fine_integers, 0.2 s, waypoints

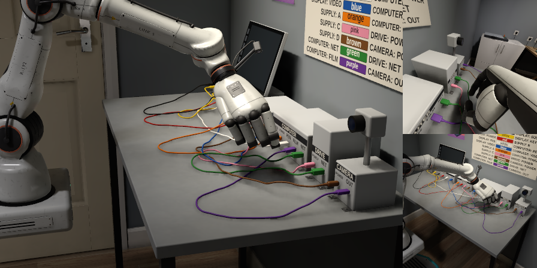R 667 -283 874, 42 -3 -91, -5 -100 1, 5, tips 24 48 155, 26 85 157, 9 62 105, -14 57 93, -31 55 84. Base. Camera 193 -1503 1327, 23 92 -31, 97 -24 -1
66747,-28298,87404,30446,-654,6720,476,2430,4759,15463,2563,8539,15713,883,6191,10527,-1386,5731,9342,-3053,5523,8436,0,0,0

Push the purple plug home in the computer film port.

68330,-24412,86433,30543,-540,6625,480,2439,4749,15458,2558,8533,15705,919,6130,10533,-1390,5739,9355,-2981,5540,8408,12,-4,-3
